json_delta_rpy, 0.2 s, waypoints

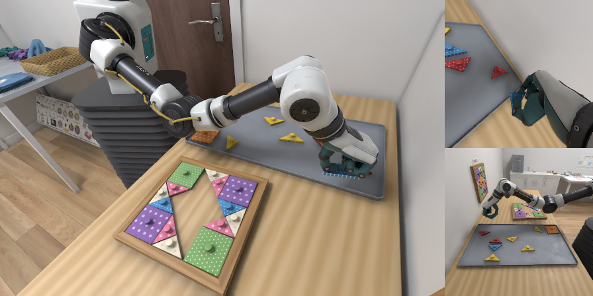R 685 -438 68, 0 0 -100, 100 5 0, 3, tips 17 33 106, 18 58 108, 7 44 69, -10 41 62, -21 39 56. Base. Camera 509 -783 440, -17 74 -65, 98 13 -11

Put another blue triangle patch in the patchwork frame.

{"arm": {"position": {"x": -37.6, "y": -17.0, "z": 0.8}, "rotation": {"roll": 0.4, "pitch": 0.4, "yaw": 10.0}, "grip": 0.01, "thumb": {"thumb_x": 0.1, "thumb_y": 1.5, "thumb_z": -0.7}, "index": {"index_x": -0.1, "index_y": -2.3, "index_z": -1.0}, "middle": {"middle_x": 0.0, "middle_y": 0.0, "middle_z": -0.1}, "ring": {"ring_x": -0.1, "ring_y": 0.1, "ring_z": -0.3}, "little": {"little_x": 0.2, "little_y": 0.0, "little_z": 0.0}}}
